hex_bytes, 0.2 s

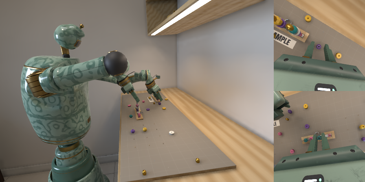R -19 272 844, 48 88 5, 10 0 -99, 15. L 138 330 1007, 44 88 19, 38 0 -92, 33. Base. Camera 391, -2 25 97, 100 8 0

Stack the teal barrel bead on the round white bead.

7C880085A800800800E937D2807844800800800B21800800800
